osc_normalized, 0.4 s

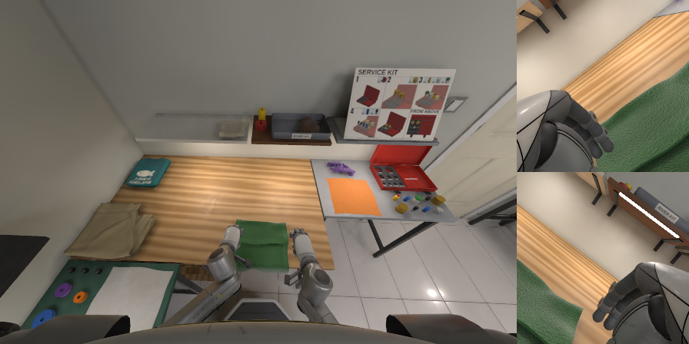R 409 -157 75, 42 3 -91, 91 4 42, 27, tips 15 29 134, 25 73 135, 6 73 135, -11 73 131. L 427 92 50, 18 -2 -98, -98 8 -19, 26, tips 15 -29 134, 24 -70 135, 7 -72 135, -11 -72 131. Base. Head 0 48. Camera 130 0 847, 67 0 -74, 0 -100 0

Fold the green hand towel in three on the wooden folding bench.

[0.030, 0.167, -0.096, -0.008, 0.229, -0.042, 0.47, 0.000, 0.000, 0.000, 0.000, 0.000, 0.000, 0.000, 0.000, 0.000, 0.000, 0.000, 0.000, -0.014, 0.003, -0.017, 0.000, 0.015, 0.000, 0.51, 0.004, 0.036, 0.013, 0.001, -0.032, 0.003, 0.000, -0.012, 0.004, 0.000, 0.000, 0.000, 0.000, 0.000, 0.000, 0.000, 0.000]
